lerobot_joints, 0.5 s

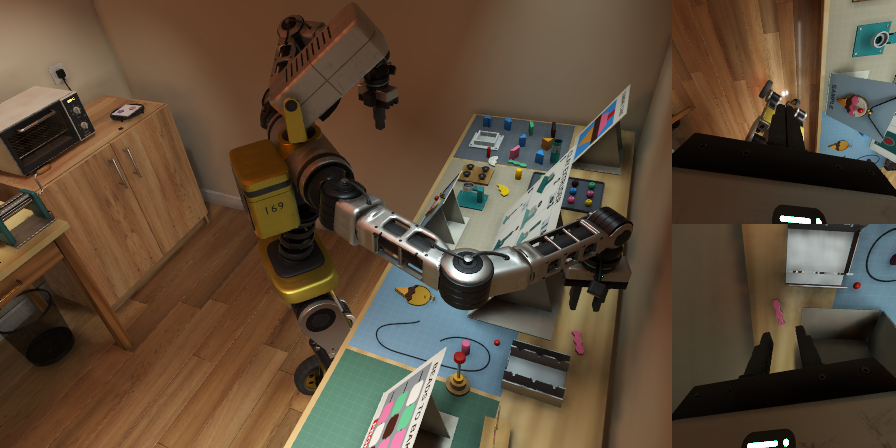R joints 78 71 -77 73 -94 91 124, 450 -510 142, 0 0 -100, -84 54 1, 33. L joints 136 54 -118 126 -63 84 -94, 331 200 270, 0 0 -100, 38 -93 0, 0. Torso joints 466. Base. Camera -188 -989 982, 21 74 -64, 92 -37 -12
{"right_j1.pos": 78.2, "right_j2.pos": 71.2, "right_j3.pos": -77.3, "right_j4.pos": 72.9, "right_j5.pos": -93.8, "right_j6.pos": 90.6, "right_j7.pos": 124.1, "right_grip.pos": 30, "left_j1.pos": 135.7, "left_j2.pos": 53.6, "left_j3.pos": -118.0, "left_j4.pos": 125.8, "left_j5.pos": -62.9, "left_j6.pos": 84.1, "left_j7.pos": -93.6, "left_grip.pos": 0, "t1.pos": 465.7, "forward.pos": 0.0, "left.pos": 0.0, "turn_left.pos": 0.0}

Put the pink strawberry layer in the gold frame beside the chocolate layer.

{"right_j1.pos": 69.6, "right_j2.pos": 69.5, "right_j3.pos": -79.3, "right_j4.pos": 70.7, "right_j5.pos": -93.8, "right_j6.pos": 79.5, "right_j7.pos": 123.7, "right_grip.pos": 30, "left_j1.pos": 135.7, "left_j2.pos": 53.6, "left_j3.pos": -118.0, "left_j4.pos": 125.8, "left_j5.pos": -63.0, "left_j6.pos": 84.1, "left_j7.pos": -93.6, "left_grip.pos": 5, "t1.pos": 465.7, "forward.pos": 0.0, "left.pos": 0.1, "turn_left.pos": 0.0}
